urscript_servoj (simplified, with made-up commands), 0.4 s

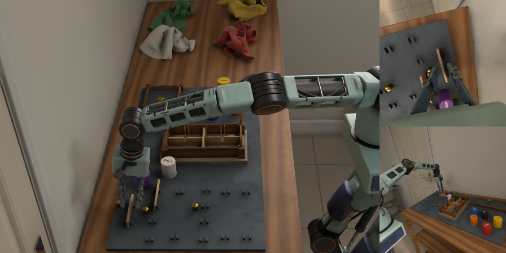R joints -20 71 -37 42 36 66 91, 752 85 67, 15 -2 -99, 98 -10 15, 29. Torso joints 388. Base. Camera 548 1333 1261, 1 -80 -60, -100 4 -7
servoj([-0.3490, 1.2446, -0.6512, 0.7375, 0.6321, 1.1496, 1.5845])
rq_move(201)
set_torso([0.388])
set_base([0.000, 0.000, 0.0000])

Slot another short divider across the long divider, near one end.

servoj([-0.3468, 1.2498, -0.6501, 0.7285, 0.6323, 1.1515, 1.5871])
rq_move(255)
set_base([0.000, 0.000, -0.0001])
